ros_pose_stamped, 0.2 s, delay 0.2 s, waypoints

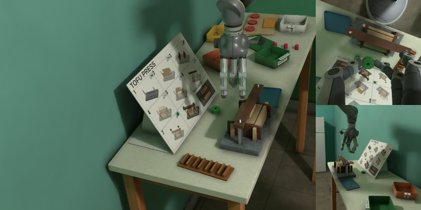R 566 -22 199, 1 0 -100, -38 92 0, 30, tips 0 -28 176, 30 94 176, 0 25 178, -30 94 176. Base. Camera -20 1197 1015, 51 -66 -55, -83 -54 -12
pose: {position: {x: 0.5659, y: -0.0216, z: 0.1989}, orientation: {x: -0.194, y: 0.981, z: 0.000, w: 0.005}}
gripper: {position: 0.0297}
thumb: {thumb_x: 0.0000, thumb_y: -0.0285, thumb_z: 0.1756}
index: {index_x: 0.0303, index_y: 0.0944, index_z: 0.1764}
middle: {middle_x: 0.0000, middle_y: 0.0245, middle_z: 0.1776}
ring: {ring_x: -0.0303, ring_y: 0.0942, ring_z: 0.1759}
base: {forward: 0.0000, left: 0.0000, turn_left: 0.000}

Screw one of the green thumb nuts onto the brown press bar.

pose: {position: {x: 0.5266, y: -0.0908, z: 0.1915}, orientation: {x: -0.337, y: 0.941, z: -0.002, w: 0.001}}
gripper: {position: 0.0152}
thumb: {thumb_x: 0.0000, thumb_y: -0.0179, thumb_z: 0.1718}
index: {index_x: 0.0303, index_y: 0.0945, index_z: 0.1758}
middle: {middle_x: 0.0000, middle_y: 0.0073, middle_z: 0.1715}
ring: {ring_x: -0.0303, ring_y: 0.0943, ring_z: 0.1758}
base: {forward: 0.0008, left: 0.0000, turn_left: 0.001}
